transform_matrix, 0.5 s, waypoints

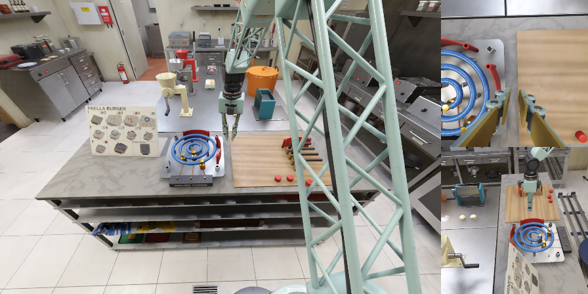R 797 135 154, 1 0 -100, -16 -99 0, 20. Camera 64 208 726, 74 -2 -67, -3 -100 0
matrix: 0.986 -0.164 0.007 0.797 -0.164 -0.986 0.001 0.135 0.007 -0.002 -1.000 0.154; gripper: 0.020

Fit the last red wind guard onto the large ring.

matrix: 0.716 -0.698 0.002 0.828 -0.698 -0.716 -0.001 -0.050 0.002 -0.001 -1.000 0.148
